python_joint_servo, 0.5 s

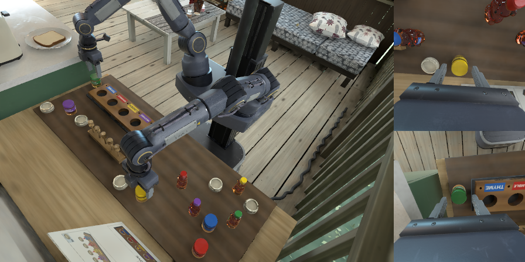R joints 16 28 -14 87 -14 57 -22, 459 -441 871, 0 0 -100, -1 100 0, 62. L joints -6 69 0 32 -20 82 10, 680 157 857, 0 0 -100, -1 100 0, 62. Torso joints 447. Base. Camera 888 457 1577, -55 -35 -75, -66 74 13
right.servo_j([0.282, 0.485, -0.237, 1.515, -0.237, 0.997, -0.381])
right.gripper.move(0.062)
left.servo_j([-0.111, 1.204, 0.003, 0.554, -0.355, 1.435, 0.179])
left.gripper.move(0.062)
torso.move(0.447)
base.move(0.000, 0.000, 0.000)

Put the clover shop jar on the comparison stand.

left.servo_j([-0.099, 1.223, -0.001, 0.590, -0.356, 1.377, 0.185])
